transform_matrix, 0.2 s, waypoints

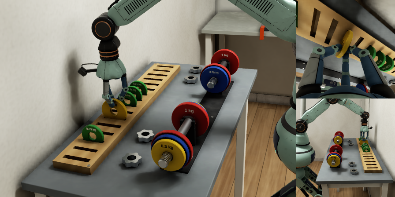R 561 113 84, -1 0 -100, -1 -100 0, 4, tips 0 -19 145, 4 3 145, -6 3 144. Base. Camera 0 1163 635, 35 -84 -42, -93 -36 -6
matrix: 1.000 -0.011 -0.008 0.561 -0.011 -1.000 0.000 0.113 -0.008 0.000 -1.000 0.084; gripper: 0.004; thumb: 0.000 -0.019 0.145; index: 0.004 0.003 0.145; middle: -0.006 0.003 0.144
base: 0.000 0.000 0.000

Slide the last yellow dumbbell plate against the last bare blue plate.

matrix: 1.000 -0.021 -0.004 0.542 -0.021 -1.000 0.005 0.105 -0.004 -0.005 -1.000 0.124; gripper: 0.028; thumb: 0.000 0.007 0.129; index: -0.027 -0.015 0.115; middle: 0.025 -0.014 0.116
